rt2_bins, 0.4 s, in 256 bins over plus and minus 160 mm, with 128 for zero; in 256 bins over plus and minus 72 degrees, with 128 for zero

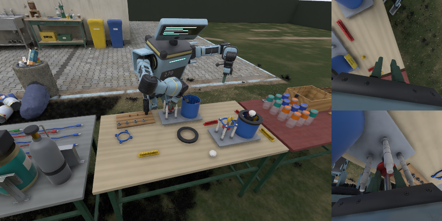R 277 -157 119, -29 -18 -94, 55 -84 0, 34. L 408 313 271, 0 0 -100, -51 86 0, 23. Base. Camera 1024 -860 833, -61 53 -59, 63 78 4

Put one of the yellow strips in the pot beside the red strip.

0 129 127 154 127 128 127 177 128 128 128 128 128 128 202 128 128 128
